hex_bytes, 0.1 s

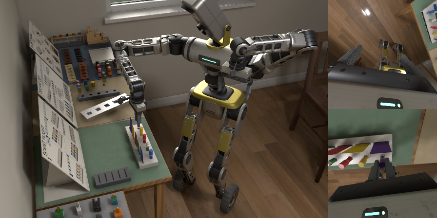R -128 1135 1430, 0 100 0, -44 0 90, 17. L 293 824 1227, 0 100 0, -85 0 53, 110. Base. Camera 2015, 0 60 80, 100 0 0

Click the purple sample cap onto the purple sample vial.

8007FF832800800800BFC800800800800800800000800800800
